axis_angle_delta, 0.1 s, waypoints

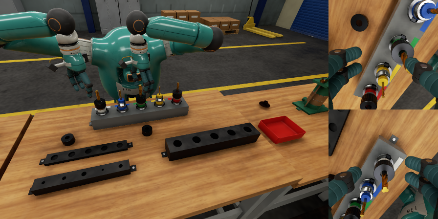R 378 -210 205, -1 0 -100, -83 -56 1, 56, tips 0 -37 146, 12 35 147, -12 36 147. L 396 10 201, -1 0 -100, -92 -40 1, 55, tips 0 37 145, 12 -35 147, -12 -36 147. Base. Camera 969 -61 549, -74 22 -63, 26 96 3

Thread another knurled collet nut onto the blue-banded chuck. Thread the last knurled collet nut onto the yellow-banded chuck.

right position: 1.0 -1.8 -1.6; rotation: -0.05 0.01 1.00 10.8; gripper: 5.6; thumb: 0.0 0.1 -0.1; index: 0.0 0.1 0.0; middle: 0.0 0.0 0.0
left position: 2.4 0.2 -1.3; rotation: 0.01 -0.03 1.00 13.1; gripper: 5.6; thumb: 0.0 0.0 0.0; index: 0.0 -0.1 0.0; middle: 0.0 0.0 0.0
base: 0.1 -0.1 0.0
